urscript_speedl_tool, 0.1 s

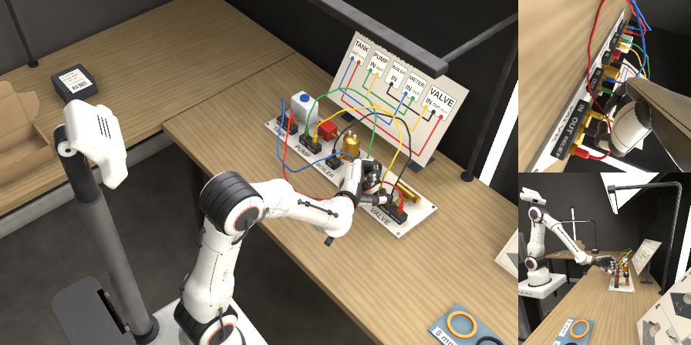R 319 1289 1073, 88 37 30, -32 0 95, 9, tips 24 45 154, 25 89 156, 9 62 102, -14 57 94, -30 56 84. Base. Camera 1373, -2 75 66, 100 3 0

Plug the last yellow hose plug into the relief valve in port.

speedl(in_tool([0.018, 0.001, -0.133, -0.03, 0.12, -0.06]), a=5)
rq_move(238)
set_thumb([0.000, 0.000, 0.000])
set_index([0.000, 0.000, 0.000])
set_middle([0.000, 0.000, 0.000])
set_ring([0.000, 0.000, 0.000])
set_little([0.000, 0.000, 0.000])
set_base([0.000, 0.000, 0.00])
